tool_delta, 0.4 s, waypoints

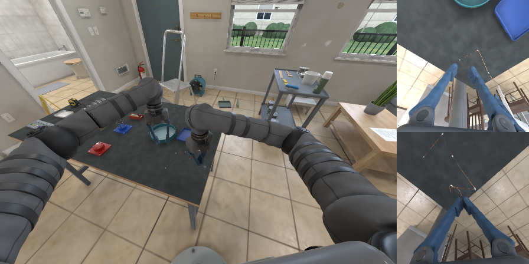R 2 502 354, -1 100 2, 81 0 59, 0. L -179 478 460, 5 98 -20, 98 0 22, 30. Camera 633, 0 67 74, 100 0 0

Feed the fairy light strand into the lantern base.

L509509531494500530495
